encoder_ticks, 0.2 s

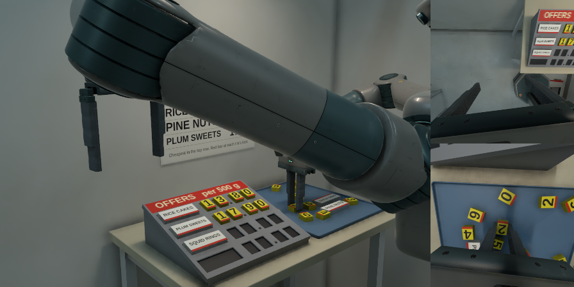R joints 101 48 -116 108 -88 71 -18, 578 -287 27, 0 0 -100, 97 -26 0, 29. L joints 145 61 -125 105 118 -98 38, 500 417 336, 0 0 -100, 0 -100 0, 128. Torso joints 624. Base. Camera -121 850 510, 67 -72 -20, -73 -68 -2
3201,2595,727,3271,1047,2853,1848,29,3703,2736,624,3242,3386,929,2484,128,624,0,0,2048

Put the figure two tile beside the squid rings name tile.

3233,2602,743,3287,1067,2882,1813,23,3703,2737,624,3242,3386,929,2484,128,625,0,0,2048
